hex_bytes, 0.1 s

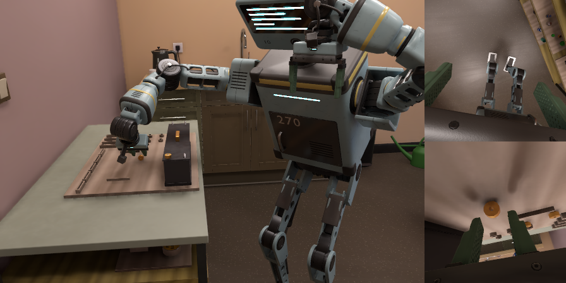R -300 498 1257, 4 71 70, -100 -1 6, 34. L 259 192 888, 0 100 0, -78 0 63, 110. Base. Camera 546, -1 34 94, 100 3 0

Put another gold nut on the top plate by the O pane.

82C7F482E800800800B0B800800800800800800000800800800
